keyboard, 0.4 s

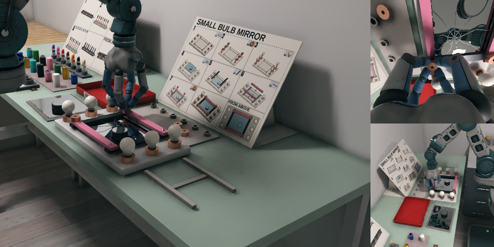R -152 436 1201, 0 100 0, -98 0 20, 20, tips 0 -19 157, 19 0 157, 0 20 157, -20 0 157. Camera 501, 1 38 92, 100 -4 0

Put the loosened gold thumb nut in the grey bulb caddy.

> d1 r25 w1 e2 x15
